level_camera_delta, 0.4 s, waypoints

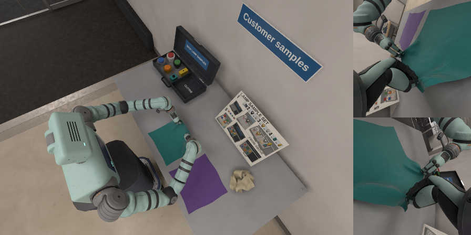R 73 1128 378, 29 94 17, -51 0 86, 0, tips 14 37 103, 18 47 105, 3 44 104. L -7 1127 515, 29 94 18, -50 -1 86, 0, tips 13 -35 102, 17 -46 104, 4 -45 104. Base. Camera 1207, -1 90 44, 100 2 0

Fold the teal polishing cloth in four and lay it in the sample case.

R475487485506499490500t500510496i499490496m500498499 L475486485505500490500t501491497i500507497m500502499 B500500500
